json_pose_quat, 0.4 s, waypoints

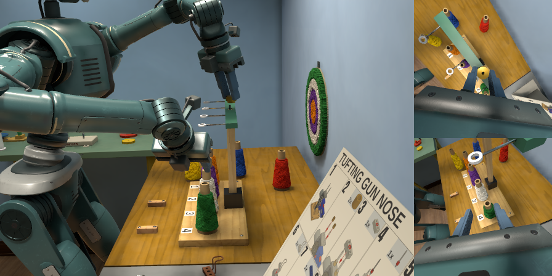R 385 -225 193, 15 73 -67, 98 -20 0, 48. L 470 -42 318, 23 20 -95, 67 -74 0, 25. Base. Camera 469 -1127 494, -6 97 -26, 100 5 -5
{"right": {"position": [0.385, -0.225, 0.193], "rotation": [0.258, -0.708, -0.578, -0.314], "gripper": 0.048}, "left": {"position": [0.470, -0.042, 0.318], "rotation": [0.056, -0.923, -0.353, -0.144], "gripper": 0.025}, "base": [0.000, 0.000, 0.000]}

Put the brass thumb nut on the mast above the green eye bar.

{"left": {"position": [0.467, -0.041, 0.310], "rotation": [0.057, -0.923, -0.353, -0.143], "gripper": 0.021}}
